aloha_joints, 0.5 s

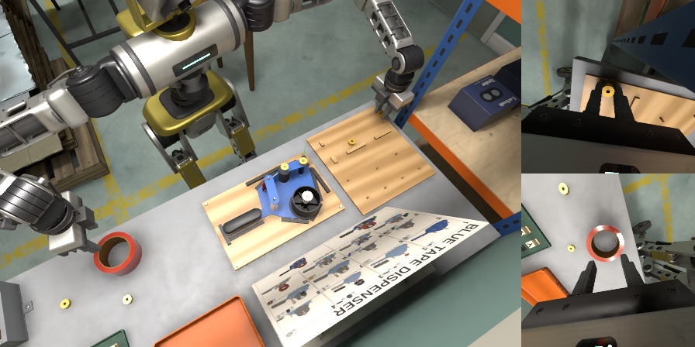R joints 113 102 -97 129 -84 105 -45, 264 -405 1005, 0 0 -100, -96 29 0, 44. L joints 83 82 -95 100 87 -79 -79, 384 443 879, 0 0 -100, 99 -12 0, 21. Torso joints 401. Base. Camera 653 -209 1659, -38 26 -89, 61 79 -3
[1.448, 1.430, -1.654, 1.748, 1.516, -1.375, -1.371, 0.19, 1.970, 1.789, -1.686, 2.255, -1.463, 1.837, -0.793, 0.40, 0.401, 0.000, 0.000, 0.000]

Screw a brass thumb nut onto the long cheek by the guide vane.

[1.635, 1.423, -1.546, 1.856, 1.603, -1.652, -1.070, 0.13, 1.966, 1.788, -1.680, 2.253, -1.461, 1.837, -0.794, 0.40, 0.401, 0.000, 0.000, 0.000]
